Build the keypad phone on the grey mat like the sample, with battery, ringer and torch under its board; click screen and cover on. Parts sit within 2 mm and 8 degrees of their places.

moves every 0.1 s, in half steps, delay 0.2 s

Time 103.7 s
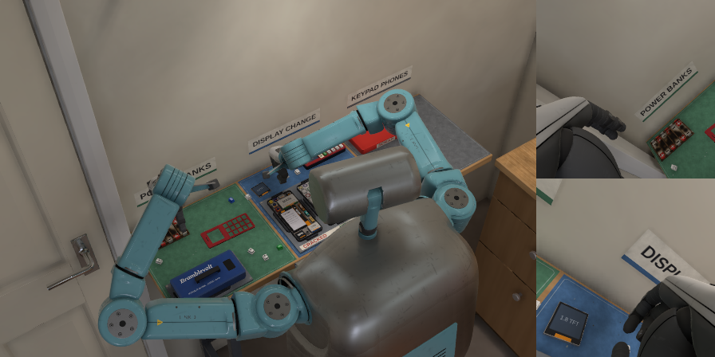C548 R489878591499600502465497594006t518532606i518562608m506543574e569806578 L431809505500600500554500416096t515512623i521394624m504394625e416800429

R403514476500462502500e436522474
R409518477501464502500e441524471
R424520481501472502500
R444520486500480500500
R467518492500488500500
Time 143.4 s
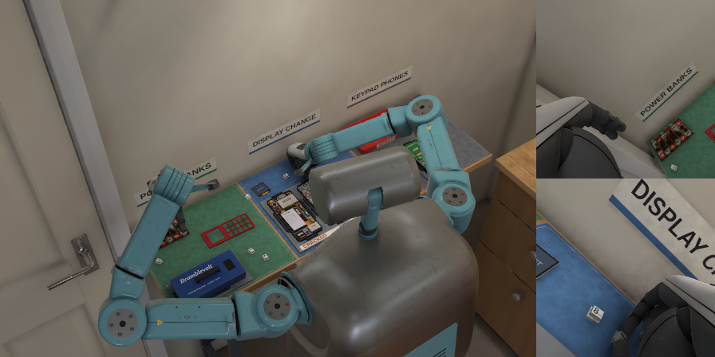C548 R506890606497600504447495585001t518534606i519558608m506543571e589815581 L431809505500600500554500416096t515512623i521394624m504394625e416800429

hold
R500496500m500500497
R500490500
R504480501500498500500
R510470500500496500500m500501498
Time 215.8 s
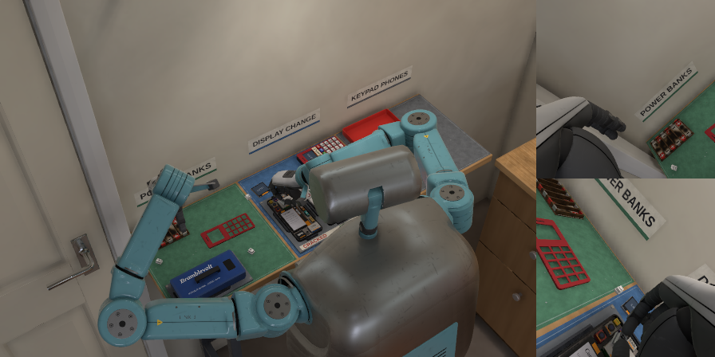C548 R497879571495600501420495559002t518534606i518558608m507544563e588825580 L431809505500600500554500416096t515512623i521394624m504394625e416799429

R599492549498464500500
R603492542500464500500
R607492535500464500500
R608494529500464500500
R609496525498464500500
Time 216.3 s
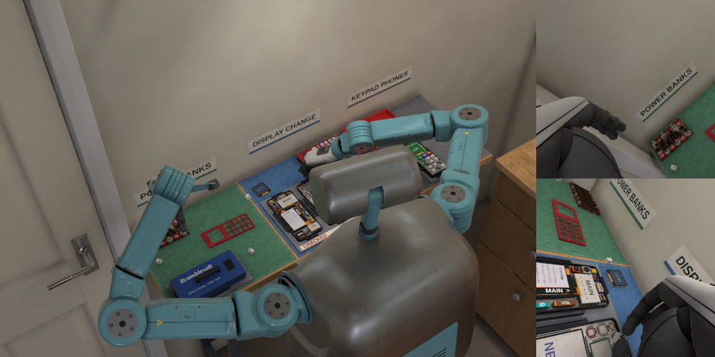C548 R521877587495600499405495530002t518534606i518558608m507544563e618819576 L431809505500600500554500416096t515512623i521394624m504394625e416799429

R609498525498464500500
R609498525500464500500
R609500525500464500500
R607500525500464500500
R607502525498464500500
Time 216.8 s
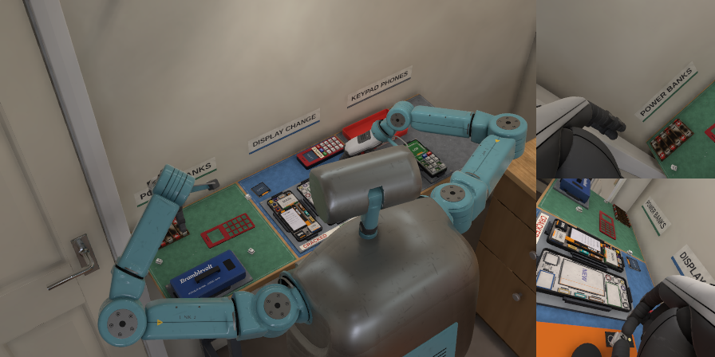C548 R550875595495600497400495499002t518534606i518558608m507544563e638818565 L431809505500600500554500416096t515512623i521394624m504394625e416799429

R607502525498464500500
R609504525500462498500
R605508524500464498500
R601512523500466498500
R586514519499472498500e489498512
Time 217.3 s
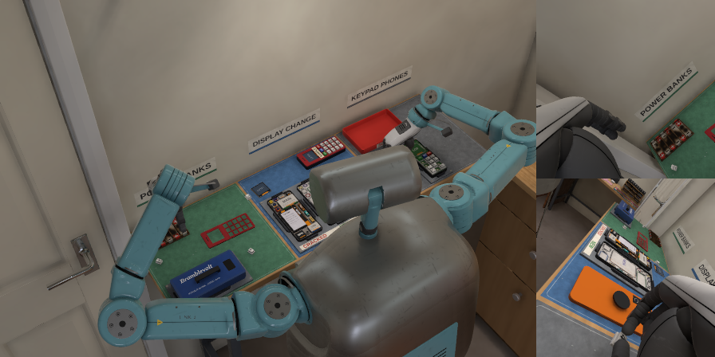C548 R579875602495600495406494467002t518534606i518558608m507544563e644818560 L431809505500600500554500416096t515512623i521394624m504394625e416799429

R564516516499478498500
R538514512500486498500
R519514505500492498500
R508510500
hold
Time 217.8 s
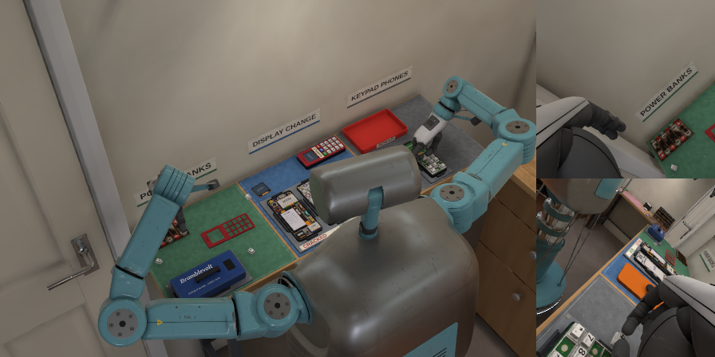C548 R598879607496600494415493447002t518534606i518558608m507544563e642818562 L431809505500600500554500416096t515512623i521394624m504394625e416800429

hold
hold
R500502500
R500504498
R503508497502500499500
R503512495
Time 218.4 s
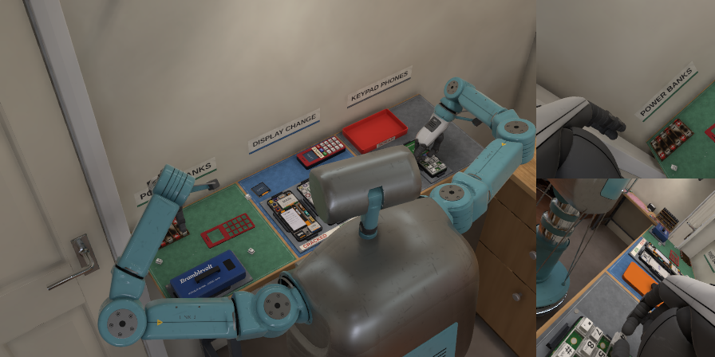C548 R600880607497600494416494446002t518534606i518558608m507544563e641819562 L431809505500600500554500416096t515512623i521394624m504394625e416799429

R503512495
R503512497502500500500
R501510496
R500508498
R500506500
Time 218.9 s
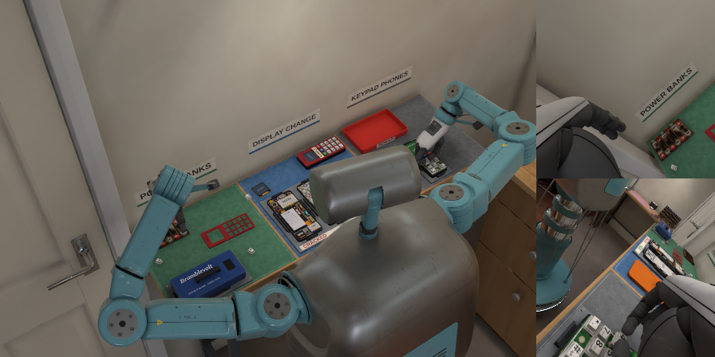C548 R600883606497600496416495446002t518534606i518558608m507544563e643819561 L431809505500600500554500416096t515512623i521394624m504394625e416799429

hold
hold
R500500500
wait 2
Rt500503499i500497499
Rt499500500i500499500
Rt500499500i500501500
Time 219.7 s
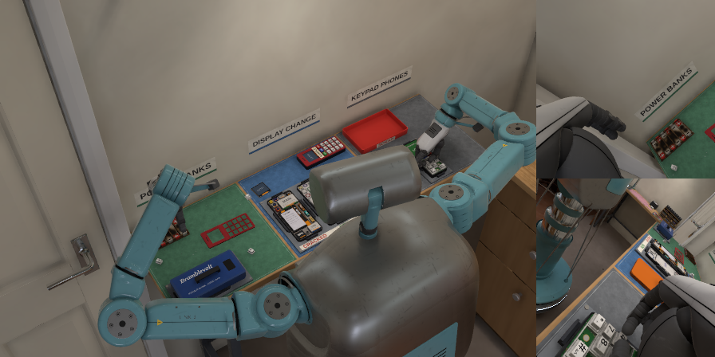C548 R600884606497600496416495446002t518534606i518558608m507544563e643819561 L431809505500600500554500416096t515512623i521394624m504394625e416799429

Rt500498500i500502500
hold
Rt500499500i500503500m500499504
R500498500m500499506
R498494500m500500506
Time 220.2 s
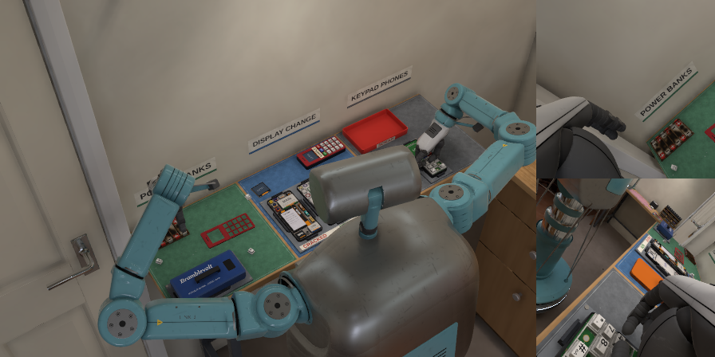C548 R600884606497600496416495446004t518533606i518559608m507544563e643819561 L431809505500600500554500416096t515512623i521394624m504394625e416799429

R490486498500502500500m499500506
R477482494500506500500m499500506
R456480487500510500500t500499500
R431478481500516500500
R411480476500520500500
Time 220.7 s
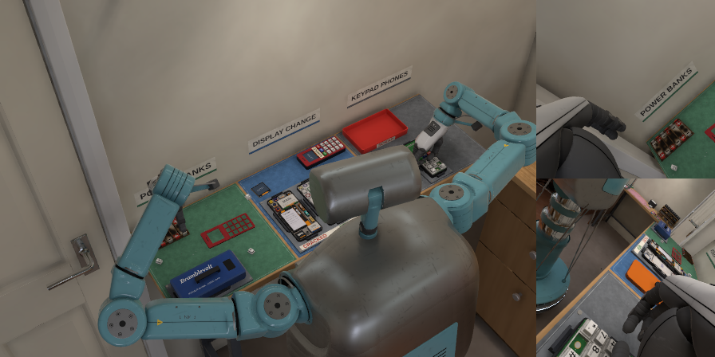C548 R598882605497600496415496448005t518533606i518562608m506543572e643818560 L431809505500600500554500416096t515512623i521394624m504394625e416799429

R400484471500524500500
R395488468500526500500
R390490469500526500500
R390490469500526502500
R390492469500526502500e470496528
